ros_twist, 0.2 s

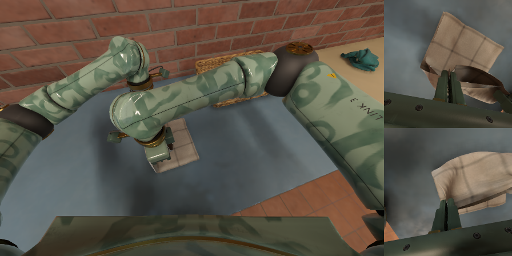R 330 91 115, 10 -2 -100, 94 33 8, 3. L 466 137 126, -7 -8 -99, -84 -53 11, 4. Base. Head 0 56. Camera 163 0 497, 56 0 -83, 0 -100 0

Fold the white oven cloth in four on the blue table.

right_twist: {linear: {x: 0.023, y: -0.091, z: -0.014}, angular: {x: 0.13, y: 0.04, z: 0.01}}
right_gripper: {position: 0.002}
left_twist: {linear: {x: 0.028, y: -0.102, z: -0.023}, angular: {x: 0.16, y: 0.06, z: -0.02}}
left_gripper: {position: 0.000}
cmd_vel: {linear: {x: 0.000, y: 0.000}, angular: {z: 0.00}}
head: {pan: 0.00, tilt: 0.00}
